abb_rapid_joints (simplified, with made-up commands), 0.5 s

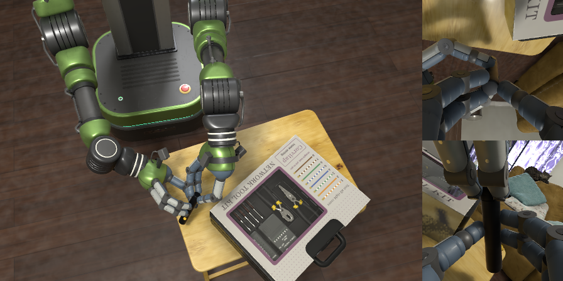R joints -10 34 51 67 -60 -24, 796 60 708, 80 59 1, 47 -64 61, 12, tips 0 -15 145, 12 14 145, -12 13 146. L joints -6 34 80 0 -56 -142, 787 88 748, 33 -44 -84, 91 38 16, 8, tips 0 13 145, 12 -12 146, -12 -11 146. Torso joints 371. Camera 1073 53 1573, -45 10 -89, 19 98 1
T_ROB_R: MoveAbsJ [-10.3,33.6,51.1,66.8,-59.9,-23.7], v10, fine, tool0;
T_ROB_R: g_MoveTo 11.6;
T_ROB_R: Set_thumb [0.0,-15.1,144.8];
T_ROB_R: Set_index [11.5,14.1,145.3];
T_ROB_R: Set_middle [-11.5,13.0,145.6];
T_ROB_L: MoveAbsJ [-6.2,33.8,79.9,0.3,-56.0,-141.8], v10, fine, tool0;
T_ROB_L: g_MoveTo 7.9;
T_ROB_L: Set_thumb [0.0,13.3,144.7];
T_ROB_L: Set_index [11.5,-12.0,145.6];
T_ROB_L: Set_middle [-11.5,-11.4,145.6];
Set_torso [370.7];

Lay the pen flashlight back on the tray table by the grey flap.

T_ROB_R: MoveAbsJ [-10.3,33.6,51.0,66.8,-59.9,-23.7], v10, fine, tool0;
T_ROB_R: g_MoveTo 0.0;
T_ROB_R: Set_thumb [0.0,12.8,130.0];
T_ROB_R: Set_index [11.5,-8.2,134.5];
T_ROB_R: Set_middle [-11.5,-9.3,135.2];
T_ROB_L: MoveAbsJ [-6.2,34.0,79.5,0.5,-55.7,-141.9], v10, fine, tool0;
T_ROB_L: g_MoveTo 13.2;
T_ROB_L: Set_thumb [0.0,16.5,145.0];
T_ROB_L: Set_index [11.5,-15.3,145.9];
T_ROB_L: Set_middle [-11.5,-14.8,146.2];
